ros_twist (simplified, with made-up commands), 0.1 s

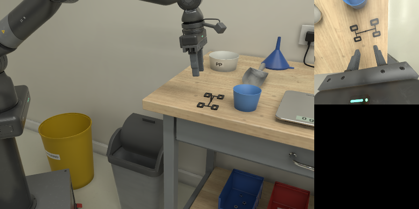R 742 -335 1001, 11 -10 -99, -63 -78 0, 41. Camera 377 -1177 1325, 23 87 -44, 96 -27 -2

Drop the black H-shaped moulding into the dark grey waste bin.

twist: {linear: {x: 0.004, y: -0.008, z: -0.003}, angular: {x: 0.00, y: 0.00, z: 0.00}}
gripper: {position: 0.041}
